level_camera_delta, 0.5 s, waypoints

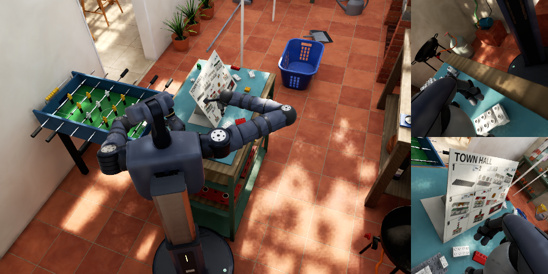R -5 1323 1323, 0 100 0, -14 0 99, 44, tips 15 17 124, 24 77 126, 6 76 125, -10 40 66, -21 39 59. L -273 1498 1296, 0 100 0, -64 0 76, 57, tips 15 -11 124, 24 -83 125, 7 -83 125, -10 -40 66, -21 -39 59. Base. Camera 2437, -5 76 65, 100 7 0

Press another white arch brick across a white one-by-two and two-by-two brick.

R500500500500500500501t500500500m500500500r500500500l500500500 L501524502500500500473t500486500i500516500m500516500r500500499l499500500 B500500500
